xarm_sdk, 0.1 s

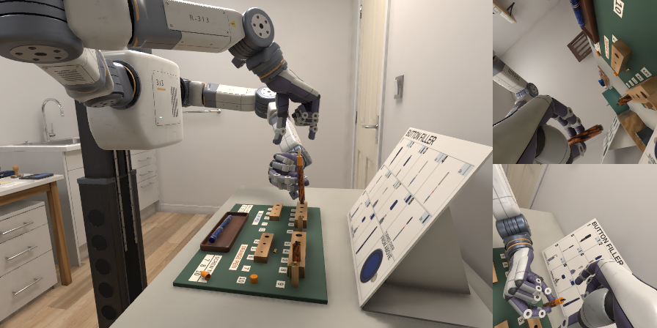R 536 -211 1064, 2 1 -100, 81 58 2, 48, tips 15 3 126, 15 88 123, 6 43 75, -10 40 66, -22 39 60. L 543 -195 957, 54 -84 -1, 84 54 -3, 10, tips 15 -33 124, 24 -57 125, 7 -59 125, -10 -43 55, -22 -42 51. Base. Camera 570 -825 1121, -22 96 -18, 97 22 -3
right.set_servo_cartesian([536.2, -211.2, 1064.5, 178.6, 0.3, 125.6])
right.set_gripper_position(424)
right.move_thumb(15.3, 2.6, 125.5)
right.move_index(15.3, 87.8, 123.2)
right.move_middle(5.9, 43.2, 74.7)
right.move_ring(-10.0, 40.2, 66.2)
right.move_little(-21.6, 38.9, 59.8)
left.set_servo_cartesian([542.9, -195.4, 957.4, -112.1, 88.2, -169.6])
left.set_gripper_position(87)
left.move_thumb(14.7, -33.1, 124.2)
left.move_index(24.1, -56.8, 125.3)
left.move_middle(6.7, -59.1, 125.3)
left.move_ring(-10.2, -43.4, 55.5)
left.move_little(-21.9, -41.7, 50.6)
base.move(0.0, 0.0, 0.0)

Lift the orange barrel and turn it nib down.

right.set_servo_cartesian([517.3, -223.7, 1058.5, 178.9, 3.3, 106.1])
right.set_gripper_position(367)
right.move_thumb(15.2, 3.7, 124.8)
right.move_index(16.2, 77.6, 107.6)
right.move_middle(5.9, 43.2, 74.6)
right.move_ring(-10.0, 40.2, 66.0)
right.move_little(-21.3, 38.9, 59.9)
left.set_servo_cartesian([542.5, -189.1, 958.4, -115.9, 80.5, -173.3])
left.set_gripper_position(0)
left.move_thumb(16.0, -43.4, 121.5)
left.move_index(22.3, -50.4, 123.7)
left.move_middle(6.1, -55.8, 123.5)
left.move_ring(-10.5, -42.8, 55.5)
left.move_little(-21.4, -41.6, 50.6)
base.move(0.0, -0.2, 0.0)
